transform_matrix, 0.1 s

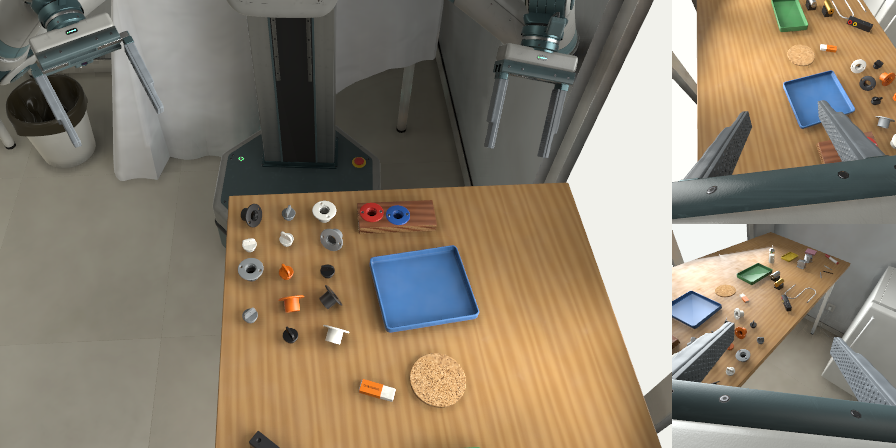R 622 -213 346, 72 49 -49, 57 -82 0, 128. L 562 459 252, 70 -15 -70, -3 -98 18, 89. Camera 1327 156 1066, -58 -1 -81, -3 100 1
right matrix: 0.408 0.567 0.716 0.622 0.277 -0.824 0.494 -0.213 0.870 -0.003 -0.493 0.346; gripper: 0.128
left matrix: 0.715 -0.027 0.698 0.562 0.104 -0.984 -0.146 0.459 0.691 0.177 -0.701 0.252; gripper: 0.089

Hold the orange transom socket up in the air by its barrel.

right matrix: 0.407 0.567 0.716 0.621 0.277 -0.824 0.494 -0.214 0.870 -0.003 -0.492 0.346
left matrix: 0.716 -0.028 0.698 0.605 0.102 -0.984 -0.144 0.425 0.691 0.174 -0.702 0.218; gripper: 0.083
